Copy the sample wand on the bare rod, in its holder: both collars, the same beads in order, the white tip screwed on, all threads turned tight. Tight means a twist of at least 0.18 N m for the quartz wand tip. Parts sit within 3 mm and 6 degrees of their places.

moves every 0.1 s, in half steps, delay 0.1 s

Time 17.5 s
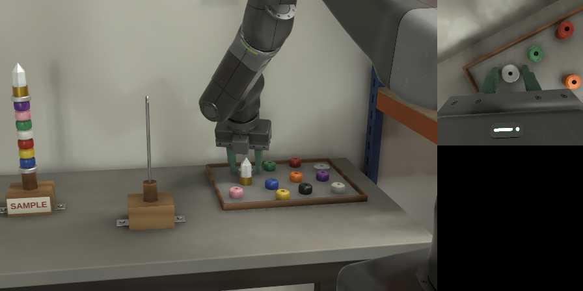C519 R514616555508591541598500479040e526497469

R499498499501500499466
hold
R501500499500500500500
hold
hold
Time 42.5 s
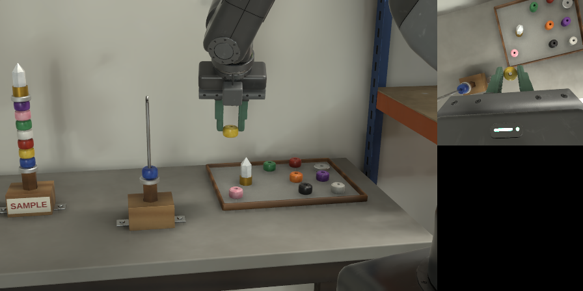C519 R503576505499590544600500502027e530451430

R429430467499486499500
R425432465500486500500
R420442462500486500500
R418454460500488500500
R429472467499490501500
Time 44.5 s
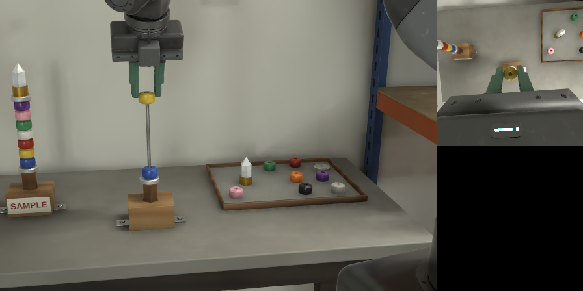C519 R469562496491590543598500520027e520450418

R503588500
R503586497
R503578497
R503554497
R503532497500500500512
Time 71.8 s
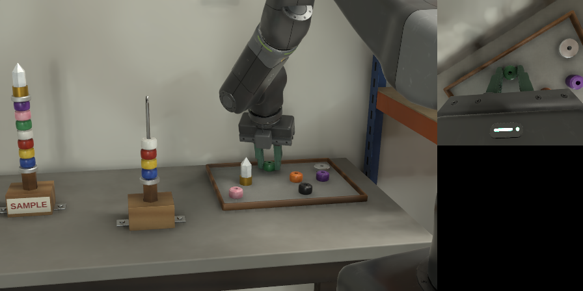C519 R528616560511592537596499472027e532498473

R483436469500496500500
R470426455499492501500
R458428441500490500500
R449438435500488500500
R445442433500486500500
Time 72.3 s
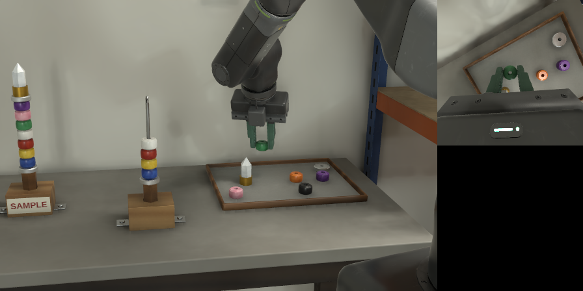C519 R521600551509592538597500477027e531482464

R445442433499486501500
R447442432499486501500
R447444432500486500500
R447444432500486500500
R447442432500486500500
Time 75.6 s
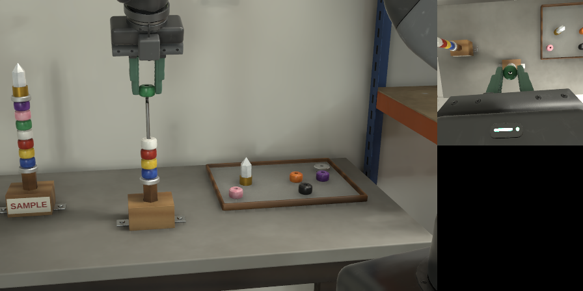C519 R469559496492592538598500520027e521449418

R501552499
R503564500
R504566499
R503548497
R503528497500500500512
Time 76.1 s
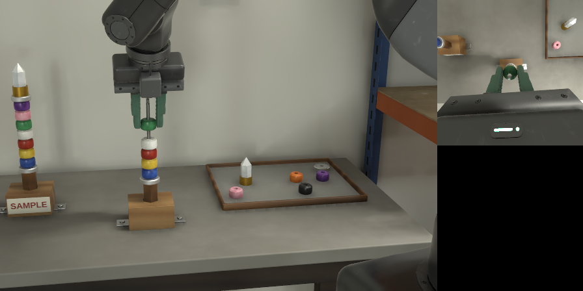C519 R469575496493592538598500520027e515455423

R503512497
hold
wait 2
R503498500
hold
hold
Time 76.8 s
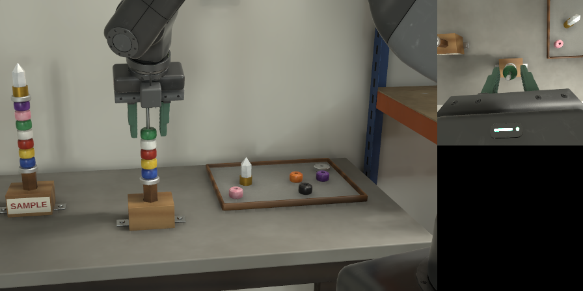C519 R469577496493592538598499520039e514457424

hold
R508488476
R516482456500502500500
R543486455499514501500
R571500474499528501500
R590520507499540501500
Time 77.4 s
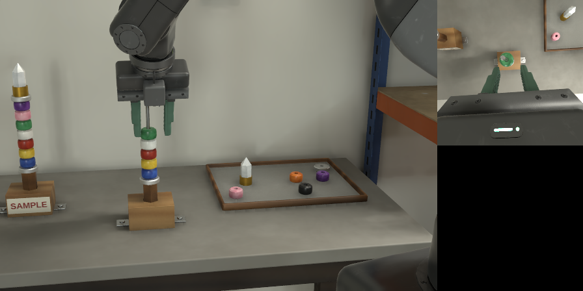C519 R473575489494592538599500516039e517453420

R595536533499546501500
R589548551497546500500
R579554561497546500500
R564560568499550499500
R550564571500554500500
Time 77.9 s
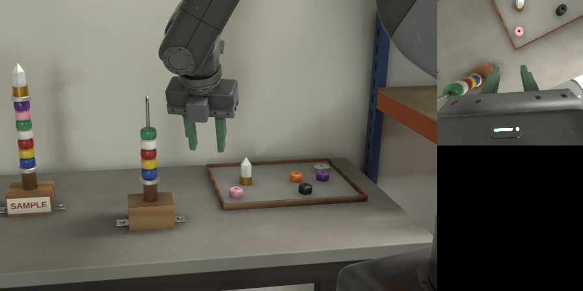C519 R497586498508593535597501475039e520457431

R539568573500556500500
R530568572499552501500
R520556560499542501500
R513540545500530500500
R506520522
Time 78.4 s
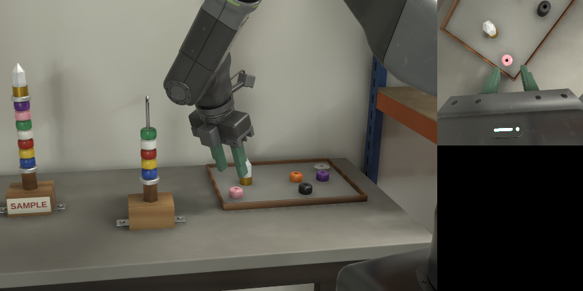C519 R507604517523594526574500433039e516476450

R503504506500504500500
hold
R501498499
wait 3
R500498497
hold
hold
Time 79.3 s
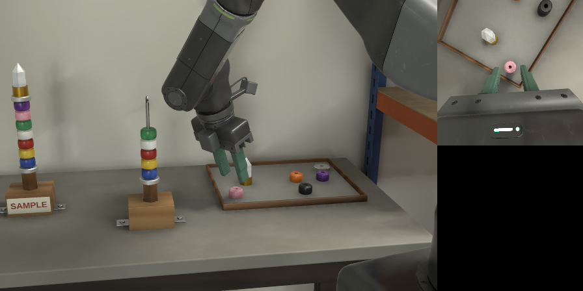C519 R507606520525594524570500428039e516480453

hold
R501510501
R506524503
R507534505
R507536505
R506528503
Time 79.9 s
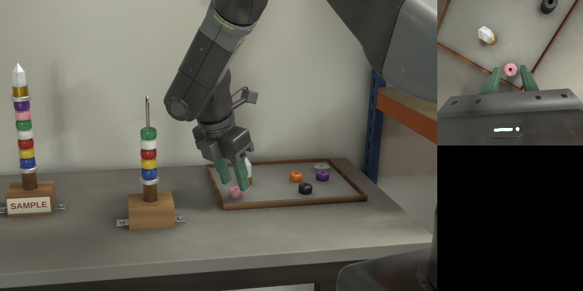C519 R508612521525594524570500428039e515483455

R506518500
R503508500
hold
hold
R501498499500500500461
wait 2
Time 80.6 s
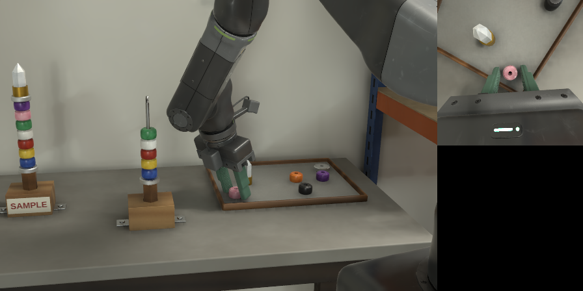C519 R509616521525594524570500428039e514487457

hold
hold
hold
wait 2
R497476494
R491450490500498500500
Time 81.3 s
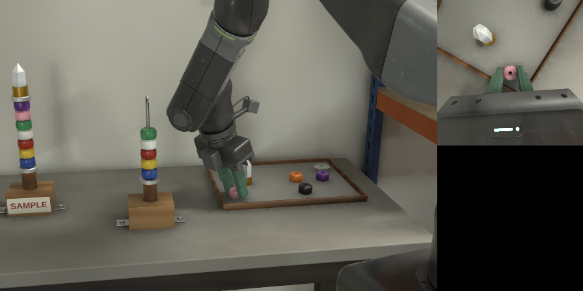C519 R509616521525594524570500428026e514487457

R481426482500488500500
R474418475500478500500
R468416470500472500500
R462420467500466500500
R459422467500464500500
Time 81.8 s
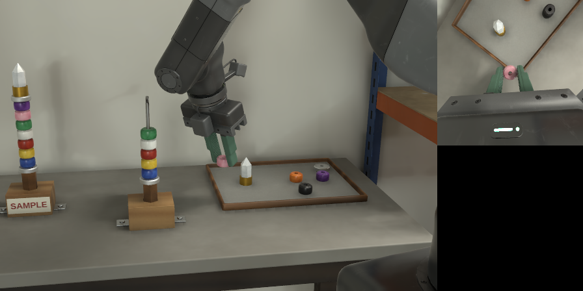C519 R501595515520594528581500442026e516473446

R459422467500464500500
R462422467500464500500
R462422467500464500500
R461424465500464500500
R461428465500464500500
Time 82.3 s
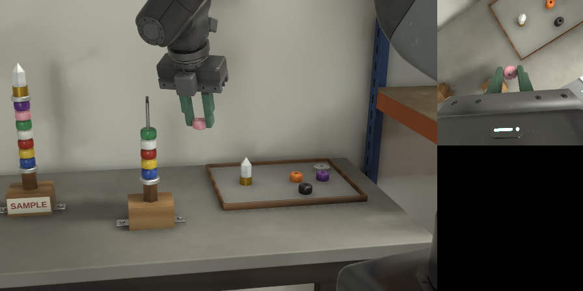C519 R490574506510594534596500473026e520458432

R461436465499464501500
R459444464499464501500
R451448458500464500500
R444454450500464500500
R450470454500470500500
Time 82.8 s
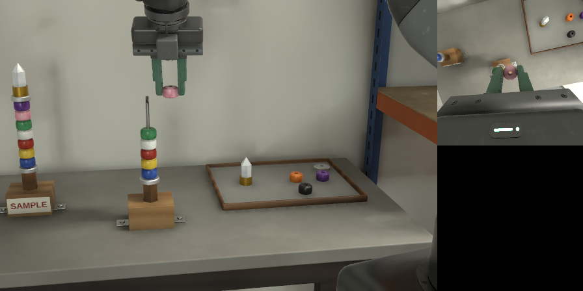C519 R477558496498594535600500507026e524448419

R464488466500480500500
R481496482499490501500
R495498494
hold
hold
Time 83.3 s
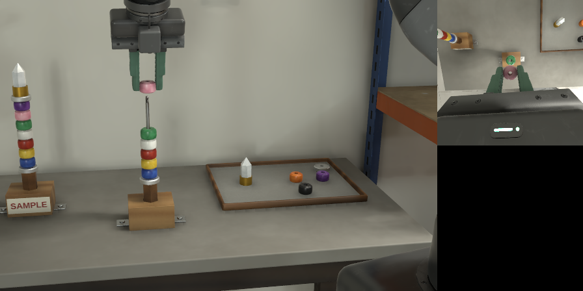C519 R470556490493594534598500520026e524447415

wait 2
R499500514
R497502527
R496510525
R498516515
R503522506
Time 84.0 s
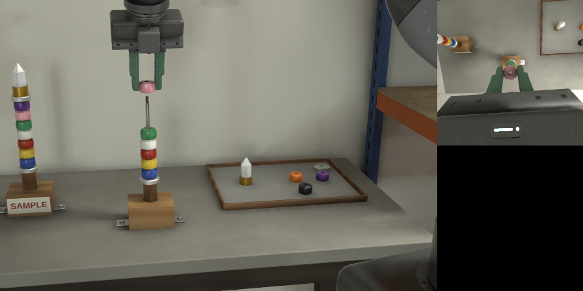C519 R469557495493594534598500520026e522449418

R503528500
R501546499
R501560499
R503554500
R504534499501498501513
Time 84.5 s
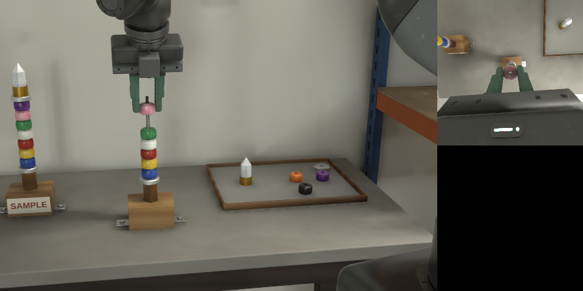C519 R469568496493594534598500520026e517454422

R503514497
R503502497500500500500
hold
hold
hold
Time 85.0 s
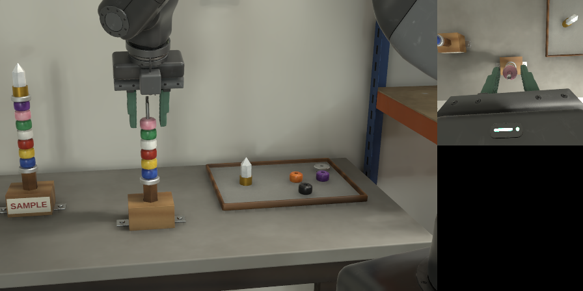C519 R469573496493594534598500520039e516455423

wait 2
R507488478
R516482458
R541484453501506501500
R568496462500510500500
R587514494500514500500
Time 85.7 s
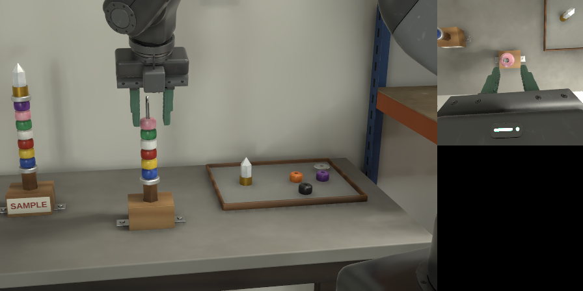C519 R473571489493594535598500519039e519451419

R594530526500516500500
R594538544500516500500
R591536550500514500500
R588536555501516499500
R585536561501520499500
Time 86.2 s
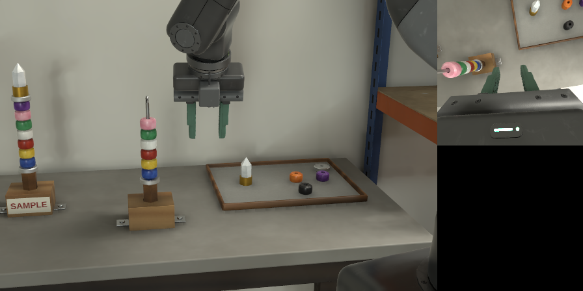C519 R497578495498594535600500505039e526451426

R580536562501522499500
R579536563500522500500
R579536566500520500500
R577536568503518500500
R576536566503518500500
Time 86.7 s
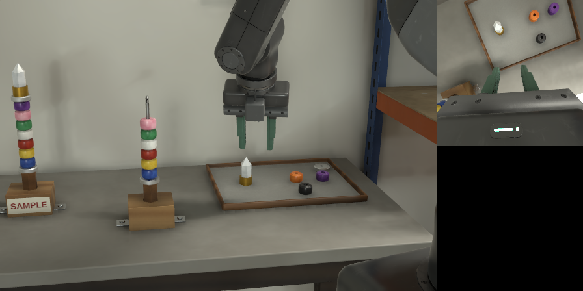C519 R519589512505594535599500486039e532459442

R576536566501518499500
R577534568501518499500
R576536566501518499500
R576536566500518500500
R572534565500516500500
